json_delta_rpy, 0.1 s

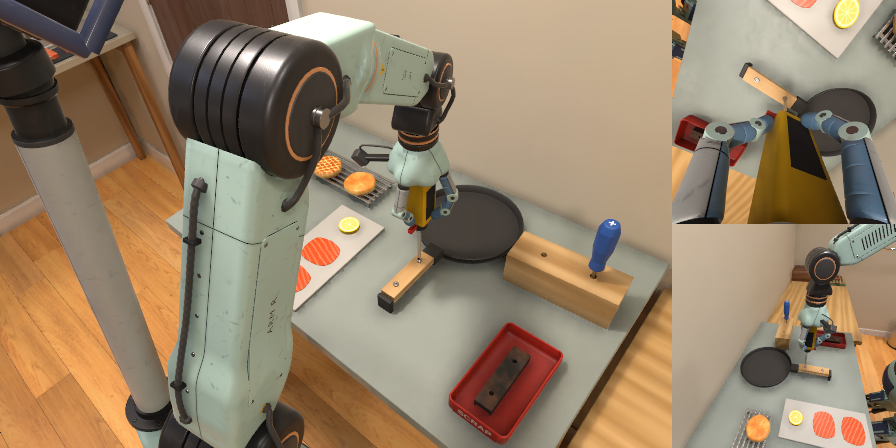R 396 175 175, 0 1 -100, 97 25 0, 37, tips 0 -21 145, 25 16 145, -26 14 146. Base. Camera -15 -277 768, 34 62 -70, 81 -58 -12

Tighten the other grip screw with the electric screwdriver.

{"arm": {"grip": 0.16}}
